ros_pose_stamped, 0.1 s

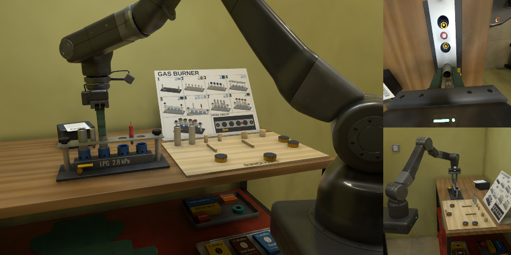R 411 546 120, 0 0 -100, -97 -25 0, 23. Base. Camera -409 337 325, 97 -6 -24, -6 -100 -1
pose: {position: {x: 0.4112, y: 0.5458, z: 0.1196}, orientation: {x: -0.789, y: 0.614, z: -0.001, w: 0.002}}
gripper: {position: 0.0232}
base: {forward: 0.0000, left: 0.0000, turn_left: 0.000}

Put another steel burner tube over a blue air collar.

pose: {position: {x: 0.4109, y: 0.5463, z: 0.1197}, orientation: {x: -0.789, y: 0.614, z: -0.002, w: 0.002}}
gripper: {position: 0.0342}
base: {forward: 0.0000, left: -0.0001, turn_left: 0.000}
